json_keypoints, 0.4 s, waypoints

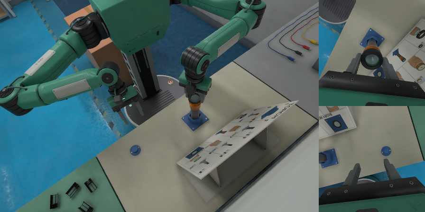R 498 -265 183, 42 -1 -91, -4 -100 -1, 61. L 573 -12 192, 0 0 -100, 88 48 0, 54. Base. Camera 946 -290 868, -52 17 -84, 51 85 -15
{"right": {"points": [447.6, -264.1, 291.5, 500.1, -224.2, 183.3, 496.9, -305.4, 182.3]}, "left": {"points": [573.7, -11.9, 312.3, 605.8, 6.1, 192.2, 540.9, -29.8, 192.4]}, "base": [0.0, 0.0, 0.000]}

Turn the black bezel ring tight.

{"right": {"points": [447.6, -264.2, 291.5, 500.1, -224.2, 183.3, 496.9, -305.5, 182.3]}, "left": {"points": [573.5, -11.7, 312.4, 610.6, 9.4, 192.3, 535.2, -32.3, 192.5]}}
